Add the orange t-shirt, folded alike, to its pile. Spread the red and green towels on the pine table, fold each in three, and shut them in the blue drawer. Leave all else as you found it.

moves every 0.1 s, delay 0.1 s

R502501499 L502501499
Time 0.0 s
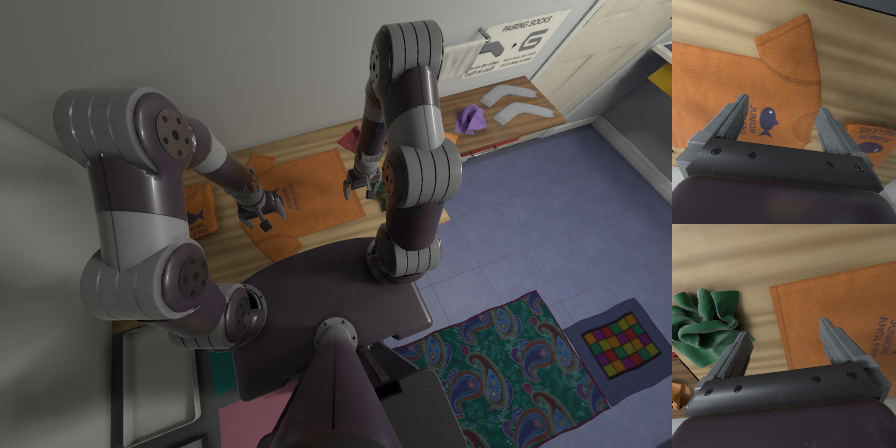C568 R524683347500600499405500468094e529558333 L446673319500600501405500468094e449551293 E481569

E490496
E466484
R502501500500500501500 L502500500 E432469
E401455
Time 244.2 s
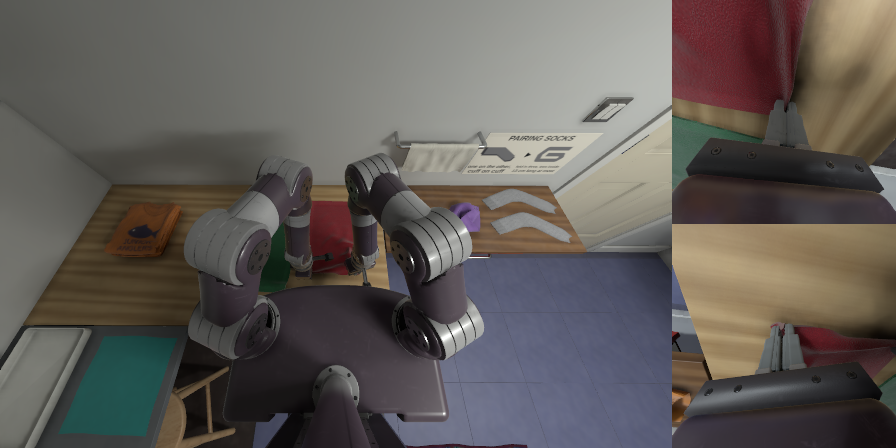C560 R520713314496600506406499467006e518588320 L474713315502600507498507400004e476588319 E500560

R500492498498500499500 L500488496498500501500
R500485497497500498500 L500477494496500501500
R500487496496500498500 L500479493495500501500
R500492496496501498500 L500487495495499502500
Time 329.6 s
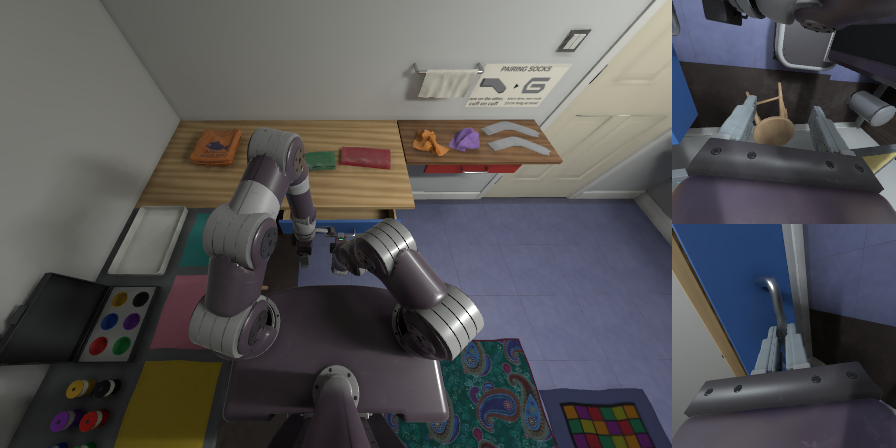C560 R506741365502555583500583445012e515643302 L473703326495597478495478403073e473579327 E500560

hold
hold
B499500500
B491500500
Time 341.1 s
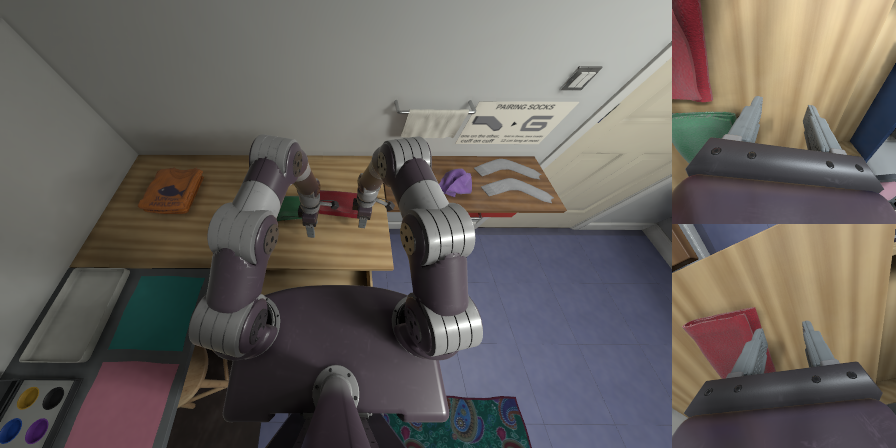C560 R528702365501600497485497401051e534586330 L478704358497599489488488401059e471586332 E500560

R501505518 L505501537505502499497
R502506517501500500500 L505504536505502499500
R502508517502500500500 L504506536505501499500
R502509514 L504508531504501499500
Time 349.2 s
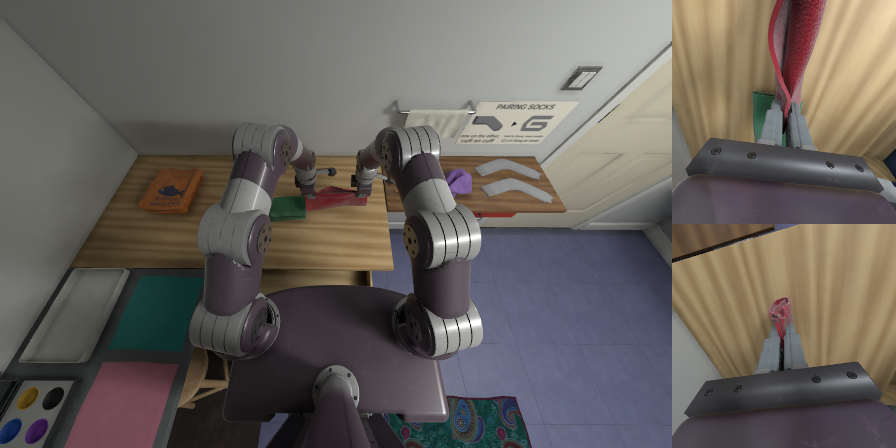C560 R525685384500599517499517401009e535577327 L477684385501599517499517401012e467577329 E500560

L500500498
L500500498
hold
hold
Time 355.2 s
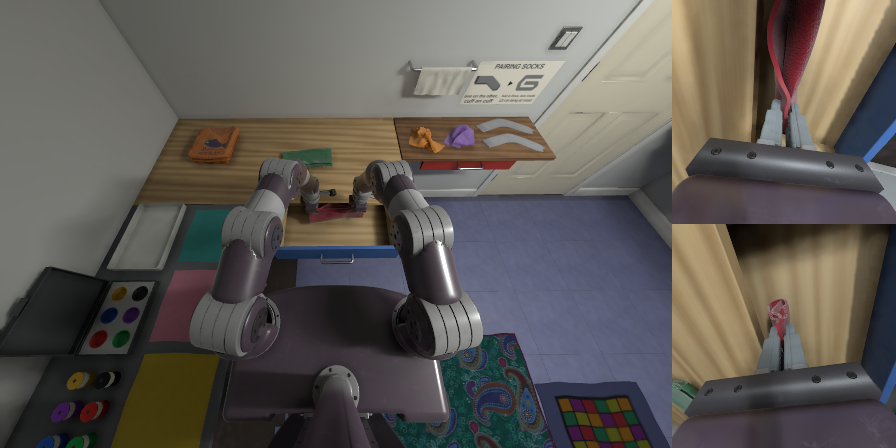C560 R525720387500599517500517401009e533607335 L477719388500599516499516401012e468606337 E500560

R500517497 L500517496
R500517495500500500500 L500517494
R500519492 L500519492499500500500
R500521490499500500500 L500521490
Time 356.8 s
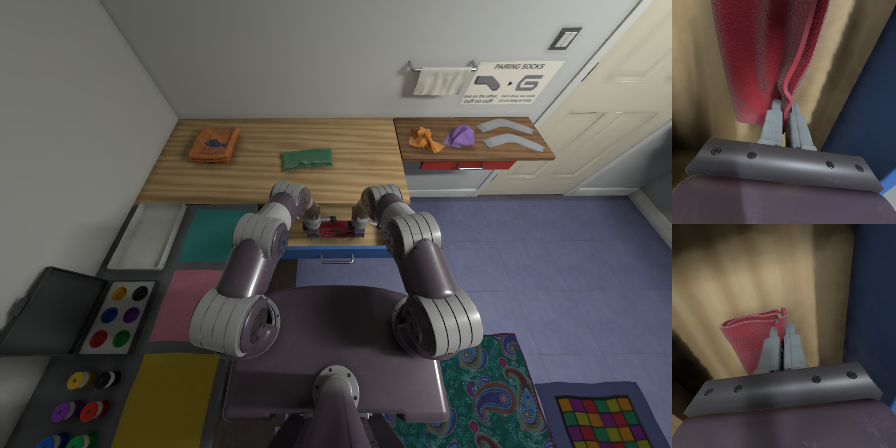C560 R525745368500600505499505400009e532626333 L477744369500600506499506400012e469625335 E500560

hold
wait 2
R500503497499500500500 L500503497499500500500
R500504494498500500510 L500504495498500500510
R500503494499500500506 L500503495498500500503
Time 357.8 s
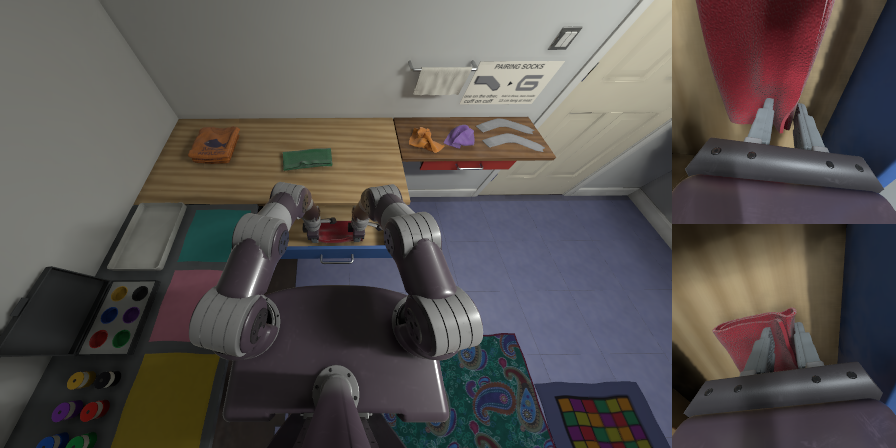C560 R525745366500600504499504400030e532626333 L476745367500600503499503400030e469625335 E500560

R500495497500500500512 L500495498500500500512
R500492497 L500492498
R500488498 L500487498
R500476499 L500476498
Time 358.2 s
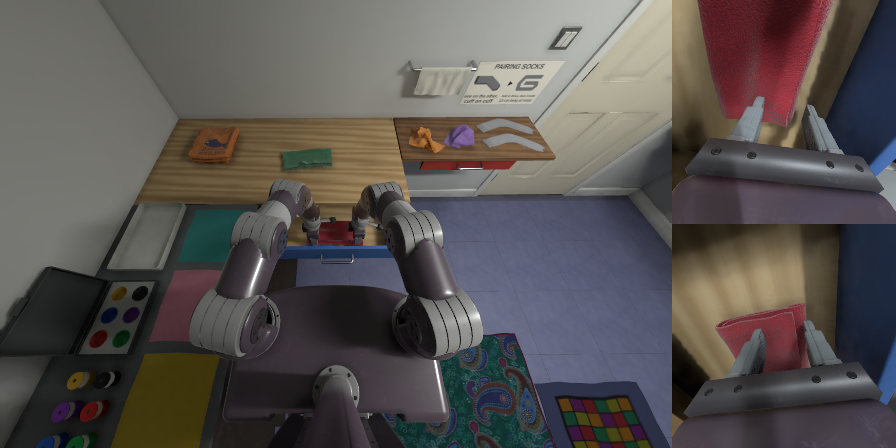C560 R525743365500600504499504400054e532623333 L476742366500600504499504400054e470622335 E500560

R500465499 L500466500
R500464501 L500465502
R500469503499500500500 L500469503
R501475504 L500474504
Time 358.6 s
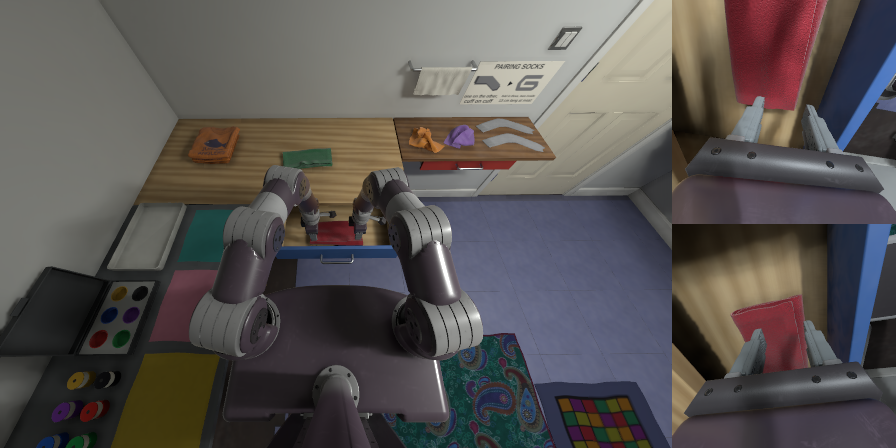C560 R525729366500600504499504400054e532609334 L476729367501600504499504400054e470609336 E500560

R501480505 L500479505
R500489503 L500489503
hold
R500500499
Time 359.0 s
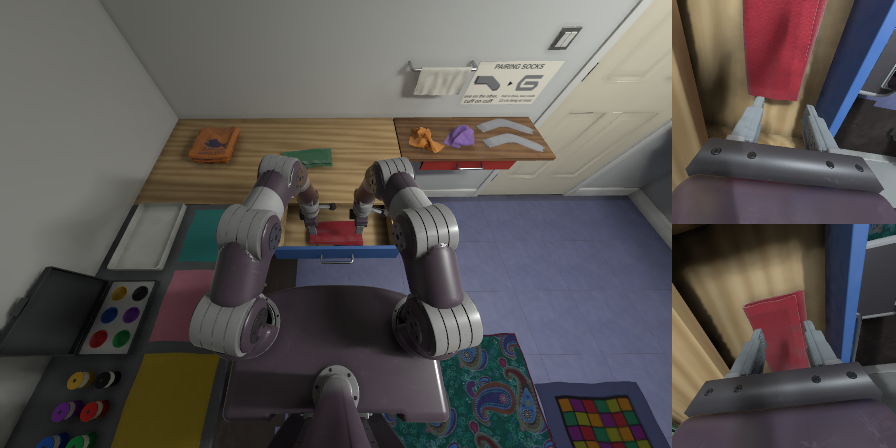C560 R525721368500600503499503400054e532602333 L476720369500600503499503400054e469601335 E500560

hold
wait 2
L500501500
hold
L500501500
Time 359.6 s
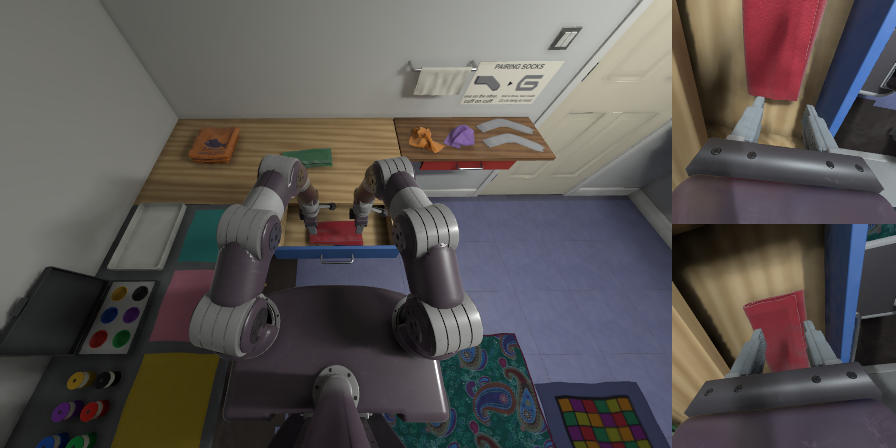C560 R525720368500600503499503400054e532602333 L476720369500600503499503400054e469602335 E500560

hold
hold
R500488503500499500500 L500489500500499500500
R500477507499497500497 L500478501499497500497
R500474509499497500500 L500475501499496500500
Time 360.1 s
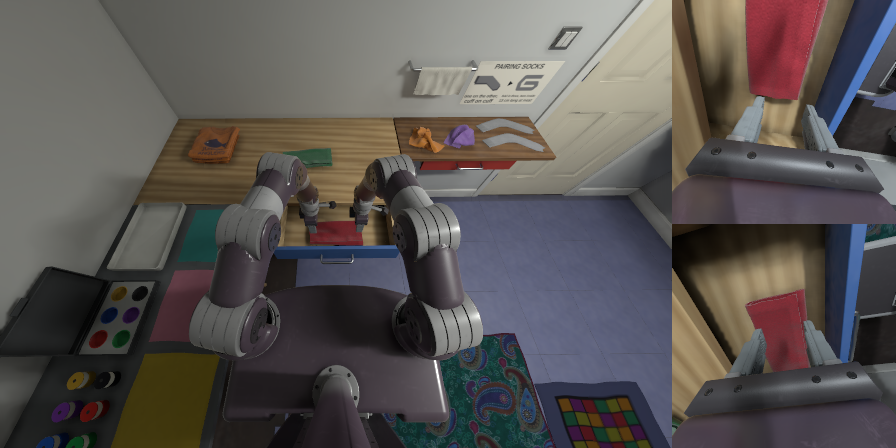C560 R525717369500600503501503400054e533600333 L477717369500600503500503400054e469600335 E500560

R500477509499497500500 L500478502499496501500
R500480510499497500500 L500481503498497501500
R500483511499496500500 L500483505498497500500
R500485512499496500500 L500485506499497500500
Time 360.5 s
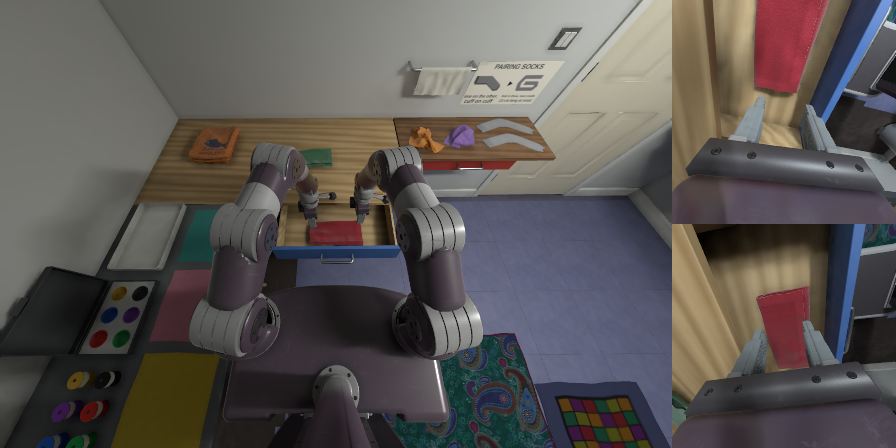C560 R525707374500600501506501400051e533594332 L477707371500600501506501400051e469592333 E500560

R500488511499497500500 L500489505499497500500
R500493506 L500493502
L500498500
hold
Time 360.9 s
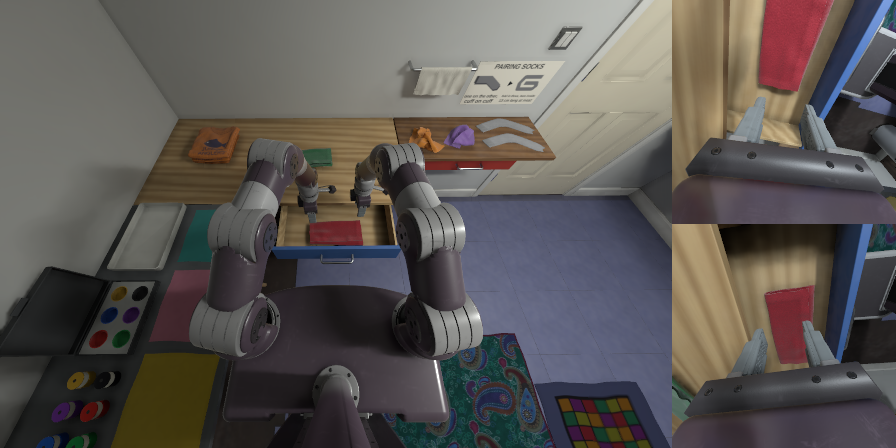C560 R525702377499600500509500400051e534592333 L477703373500600500509500400051e468589333 E500560

hold
hold
B505502500
B513506500
B523510500
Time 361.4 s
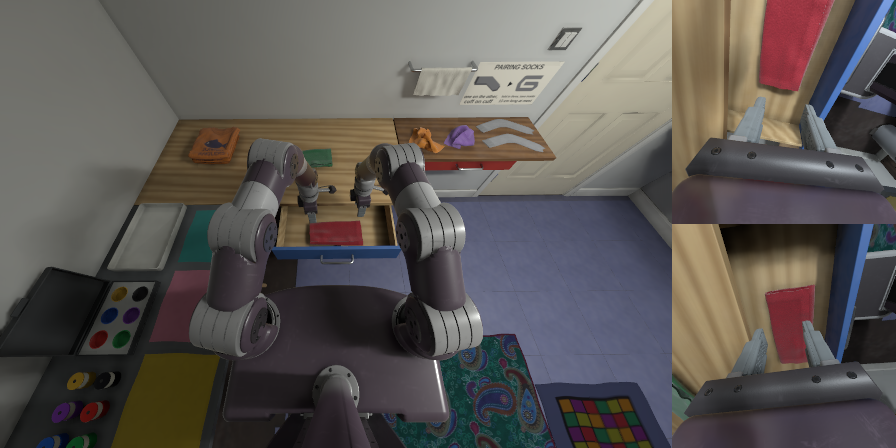C560 R525702378499600500509501400051e534592333 L476702373500600500509500400051e468589334 E500560

R498503502499500499500 B531513499
B539516499
B546519500
R500500500 B551522500
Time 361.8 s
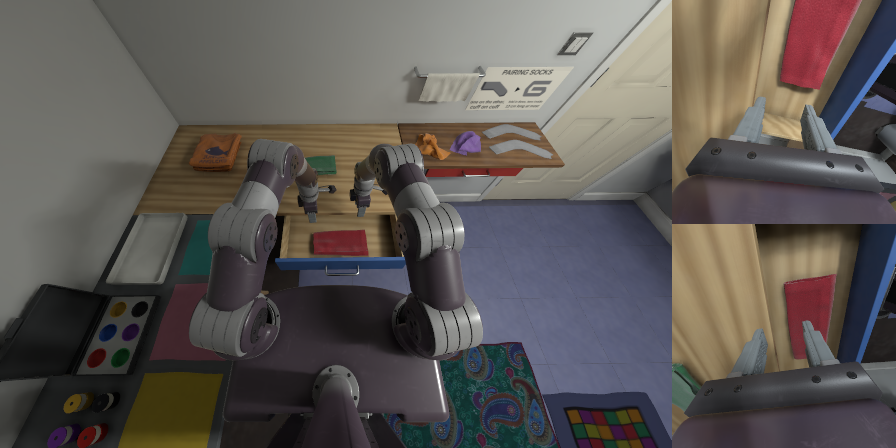C560 R525703378500600500509500400051e535593331 L476703373500600500509500400051e469590331 E500560

B553523499
B557524499
B558525499
B557525499
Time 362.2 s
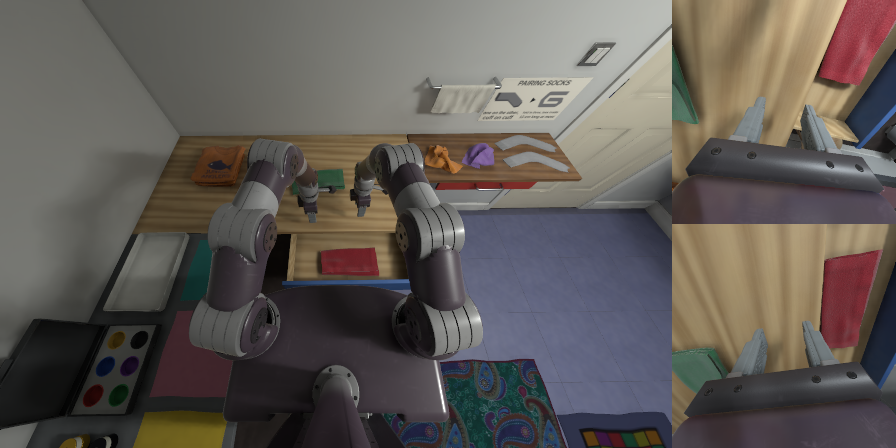C560 R525702378500600500509500400051e535593330 L477703373500600500509500400051e470589330 E500560

B555524499
B551521500
B547520500
B541517499
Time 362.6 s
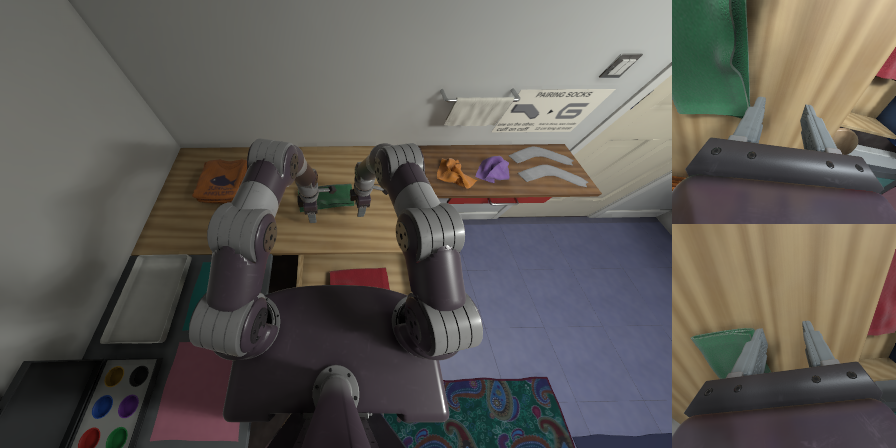C560 R526702377500600500509500400051e535592330 L477703372500600500509500400051e469589330 E500560

B533514499
R500500498 B524511500
B516507500
hold
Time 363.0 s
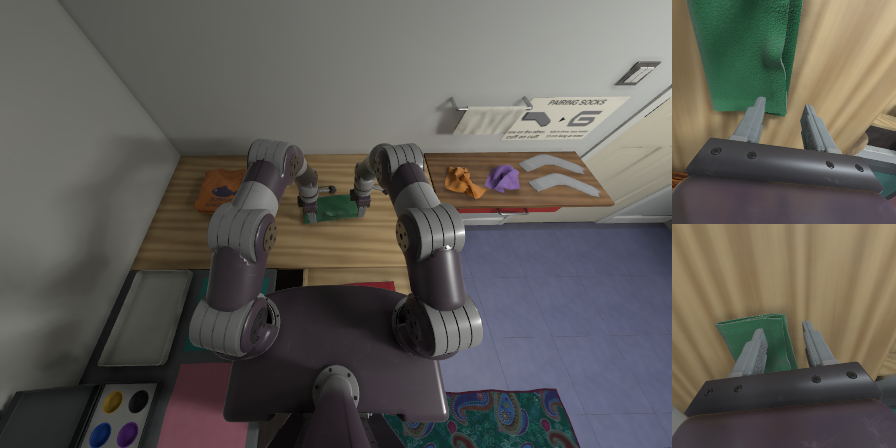C560 R526703377500600499509499400051e535592331 L477703372500600500509500400051e469589331 E500560

hold
hold
hold
hold
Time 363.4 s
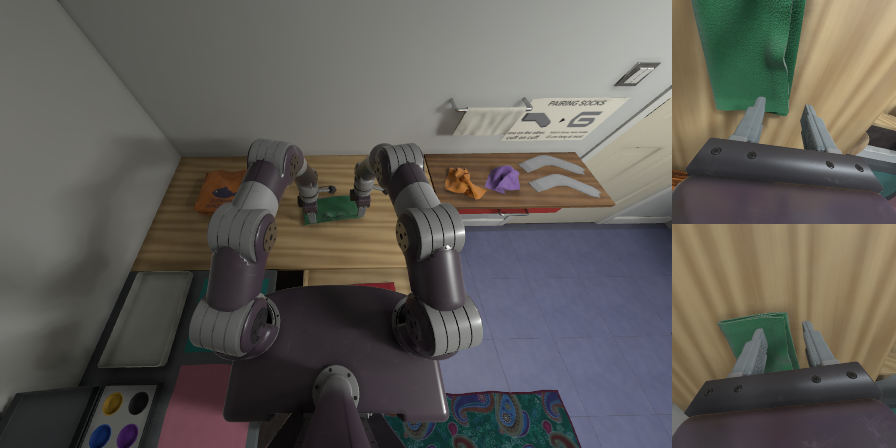C560 R525702378500600500509500400051e534592333 L476703373500600500509500400051e468589333 E500560

hold
hold
hold
R495511502502500500500 L495510500502499500500
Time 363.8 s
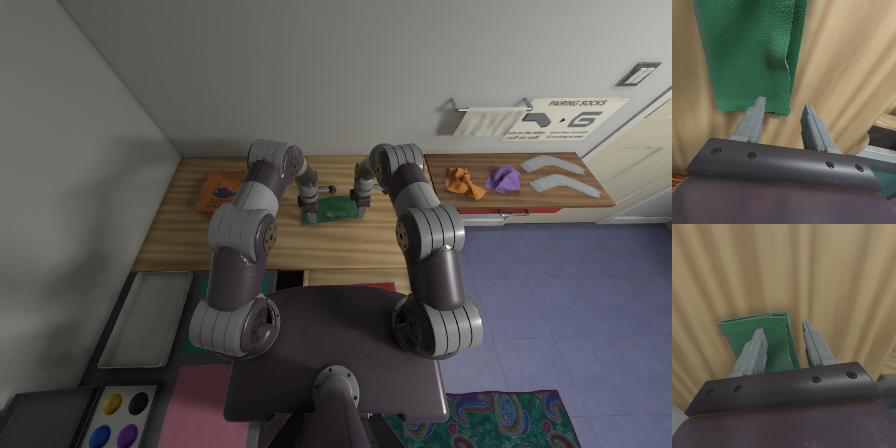C560 R525702377500600500509500400051e534593333 L477703373500600500509500400051e468589333 E500560

R489522505504500500500 L490519503504498500500
R489523506505499501500 L490521504505497501500
R492519504505499501500 L492518503505497501500
R495515501 L496514500504498500500
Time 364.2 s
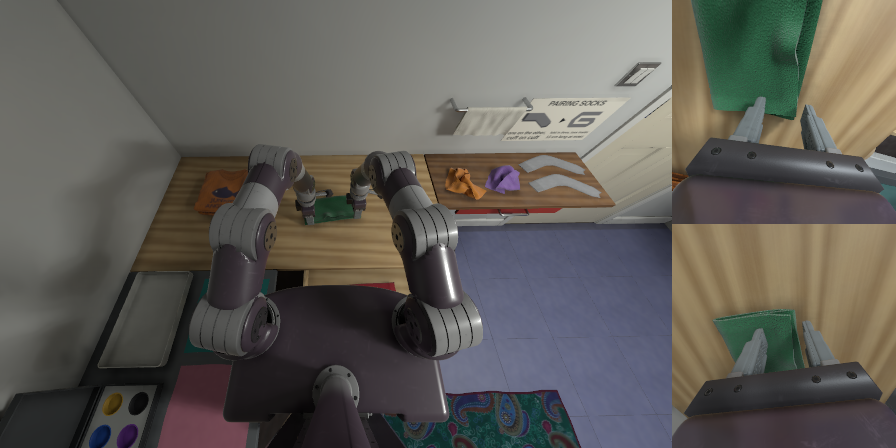C560 R522710380500600505510505401051e532599333 L473710374499600505513505401051e467594334 E500560

R497513501503500500500 L498512499
R499511501 L499511500502500500500
R499510500502500501500 L499510499
R499508500502500501500 L500507499502500501497
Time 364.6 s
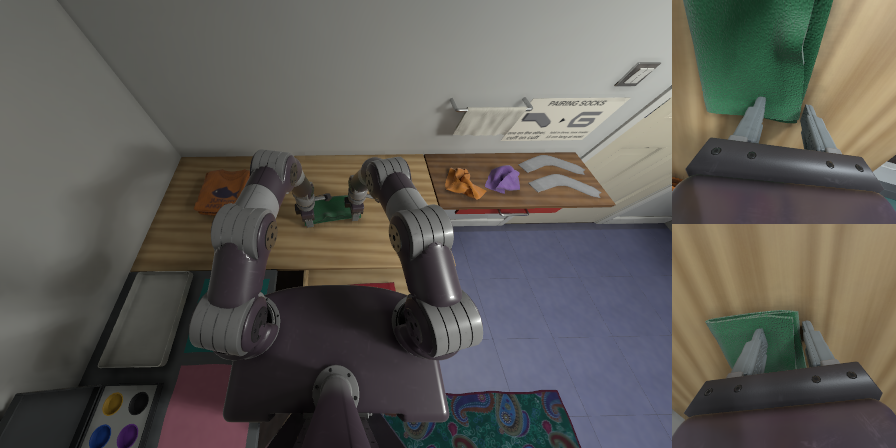C560 R520716380499600508510508401051e531603334 L472715374499600508514508401051e466598335 E500560

R500505500502500500500 L500505499502500501500
L500504499
R500503499
hold
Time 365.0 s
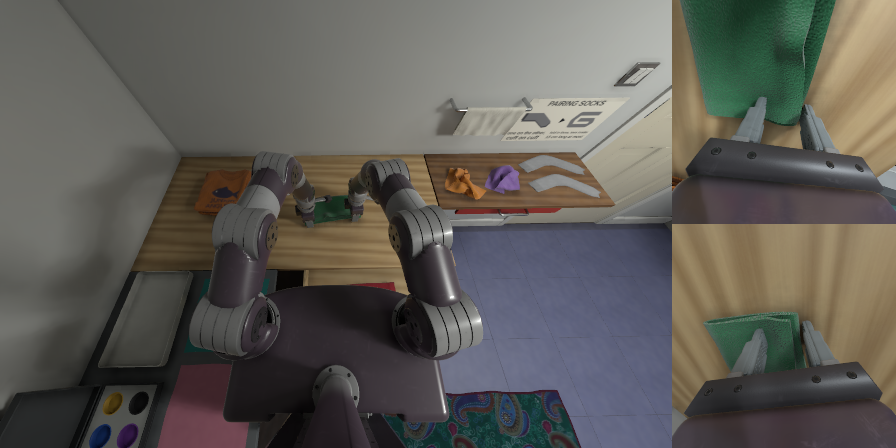C560 R520717381499599511510511401051e531605335 L472716375498599511514511402048e467599335 E500560

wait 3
R500502501500500500493 L499503500500500500495
R500502502501500500487 L499503501501500500490
R500503501501500500500 L499503500
R500503501501500500494 L500503500501500500492
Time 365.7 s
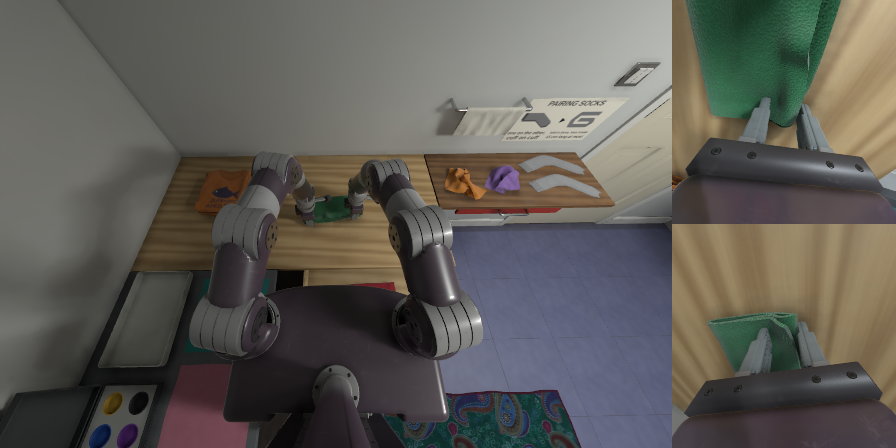C560 R520717382499599512510512401038e530605334 L472716376498599512514512402039e467599335 E500560

R500503502501500500500 L499503502
R500503501501500500493 L499503501500500501494
R500502502 L499503502501500501500
R500503502501500500493 L500503502501500500493
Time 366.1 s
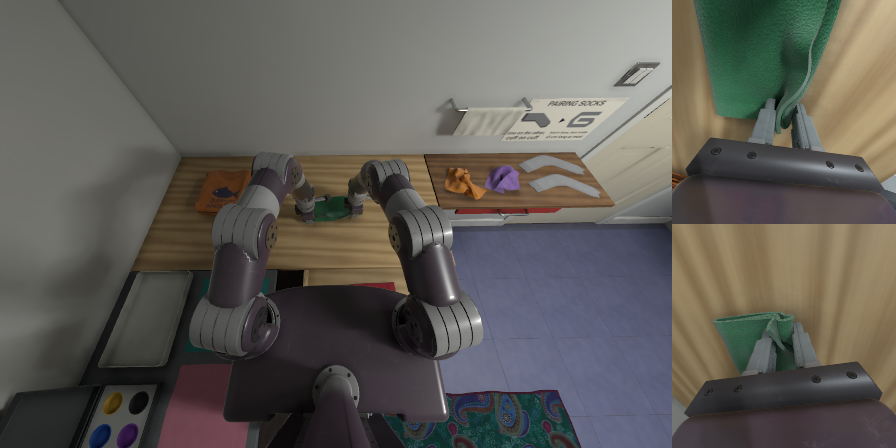C560 R520717383499599514510514402027e530605335 L472716377498599514514514402026e467599335 E500560

R500503502 L499502502501500500500
R500502502501500500492 L499503502501500500493
R500502503501500500500 L499503502501500500500
R500503502501500500500 L499503502501500501500
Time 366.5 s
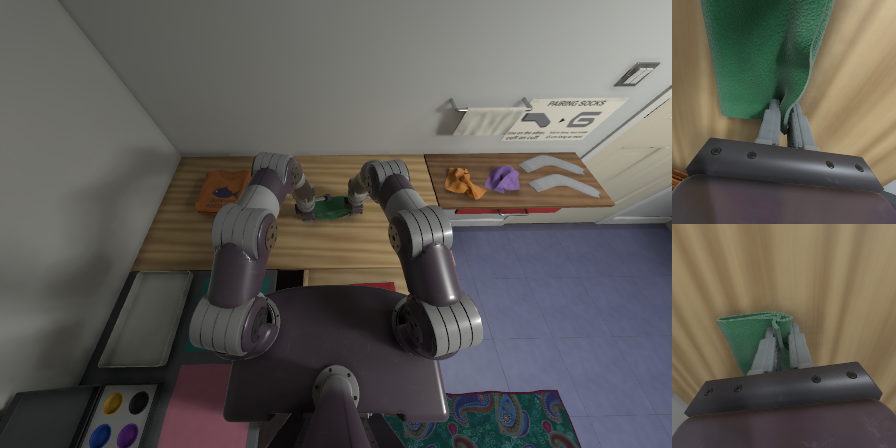C560 R520717384499599516510516402018e530605335 L472716378498599516514516402016e467599335 E500560

R500503501
L500503500500500500500
R500502500500500500490 L500503499500500500492
L499503499500500500492
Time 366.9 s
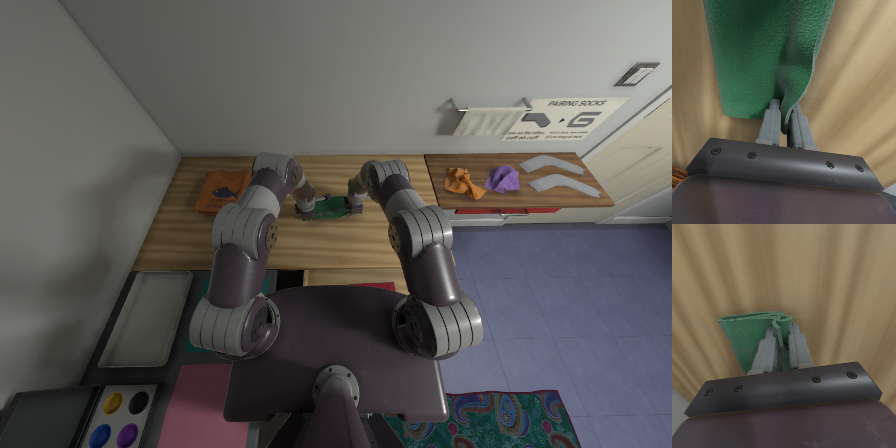C560 R520717385498599517510517402018e530605335 L471716379498598517514518402015e467599335 E500560

R501503500500500500492 L499504498499500500494
R501503499500500500492 L499504498499500500494
R501503499500501500492 L499504498500500500495
hold
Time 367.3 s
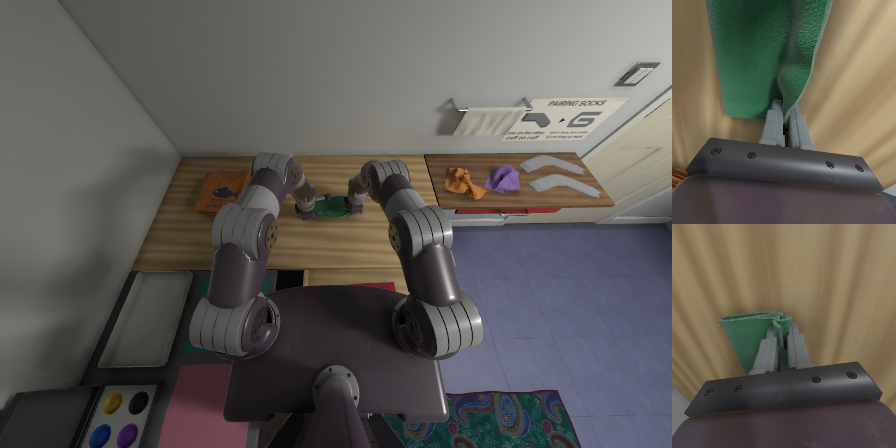C560 R520717385498598518511518402016e530605335 L471716379498598518514518403010e466599335 E500560

hold
hold
hold
R500497500 L500498499
R500491501 L500493500
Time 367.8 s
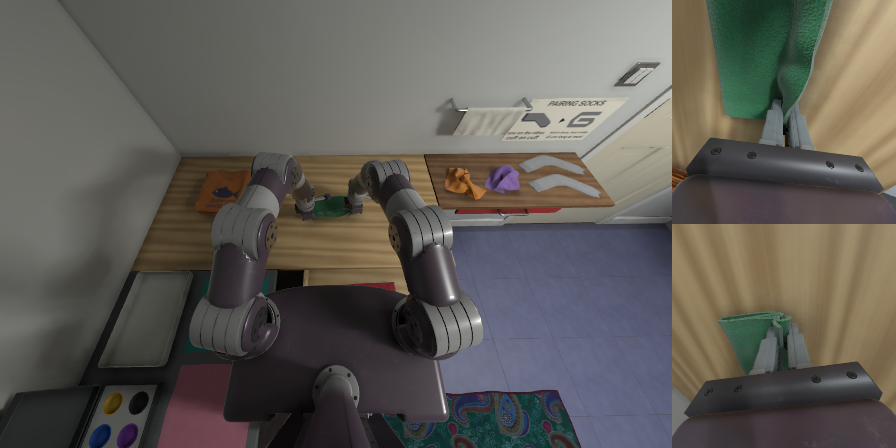C560 R520717385498598518510518402015e530605335 L471716379498598518514518403010e466599335 E500560

R500487501 L500489500
R501485500 L500485501
R501483499 L500484501500501500500
R501482499 L501483501
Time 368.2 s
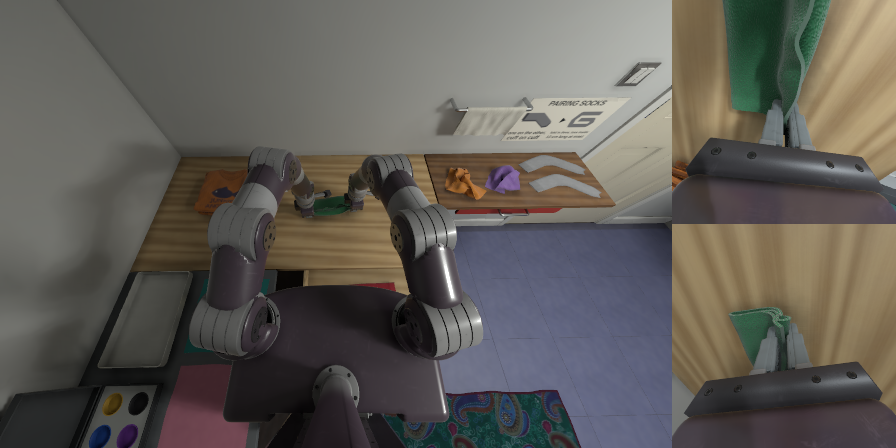C560 R520711385498598517510518402015e531600333 L472710379498598518513518402010e466595334 E500560

R502482499 L501482501500502501500
R503482499500501500500 L502481503
R503482499 L502482502500501500500
R503482499500501500500 L502482501500502500500
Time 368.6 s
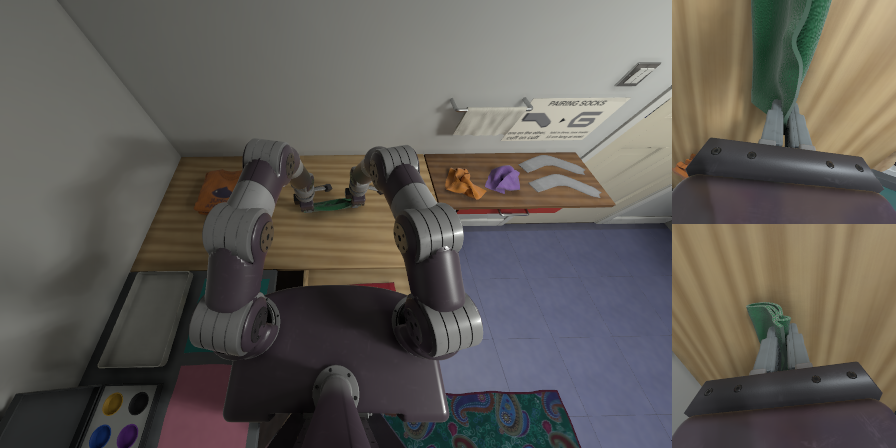C560 R521702385498598518509518402015e531593332 L472702381498598518511518402010e466588332 E500560

R504483498500502500500 L503483501500503500500
R504484498500503500500 L503484501500503500500
R504484497499503500500 L504484502500503500500
R504484496500503500500 L504485501499504500500
